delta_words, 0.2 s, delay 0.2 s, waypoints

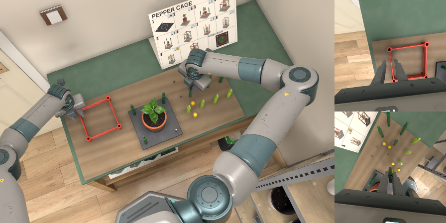R 104 1229 493, 0 100 1, 73 0 -68, 14. L -403 1347 411, 0 100 0, 91 0 40, 30. Base. Camera 1428, 0 95 30, 100 0 0

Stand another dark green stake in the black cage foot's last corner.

R left 14 up 10 near 33 cw 11 close 14 L right 0 B500500500
